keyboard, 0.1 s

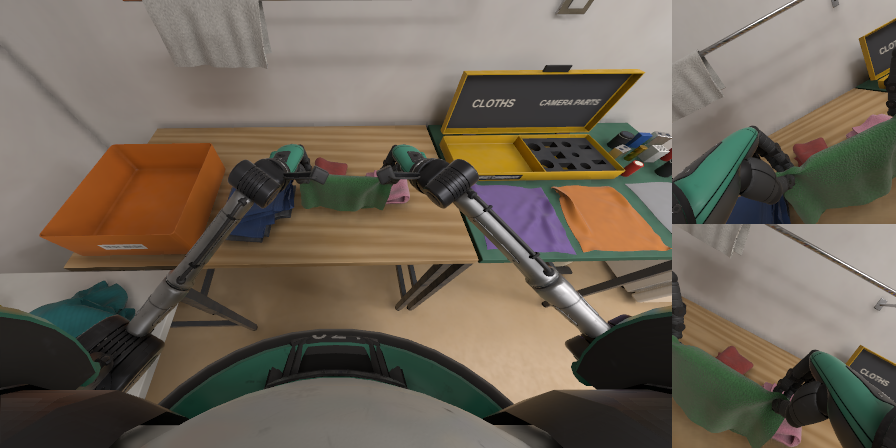R 126 411 412, -23 92 32, -1 -34 94, 2, tips 16 34 125, 22 51 126, 4 51 125, -12 54 120, -28 53 109. L -74 411 413, 22 92 33, -1 34 -94, 2, tips 14 -36 124, 21 -53 126, 5 -53 126, -12 -50 120, -28 -49 109. Base. Head 0 54. Camera 570, 0 84 54, 100 0 0

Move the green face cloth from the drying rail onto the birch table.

R> f7 w1 x1 L> f7 x2
